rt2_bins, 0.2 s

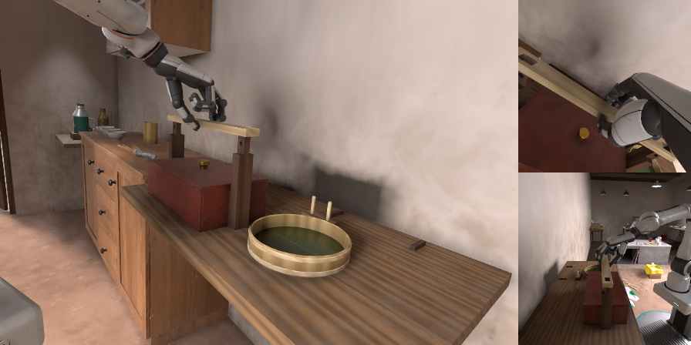R 625 -17 238, 20 -7 -98, 90 -38 21, 35, tips 24 70 171, 30 126 179, 6 127 178, -14 57 94, -30 55 85. Base. Camera -16 -585 307, 85 47 -22, 50 -86 8

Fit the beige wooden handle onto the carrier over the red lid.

0 128 128 124 128 128 128 217 128 128 128 128 128 128 128 128 128 128 128 128 128 128 128 128 128 128
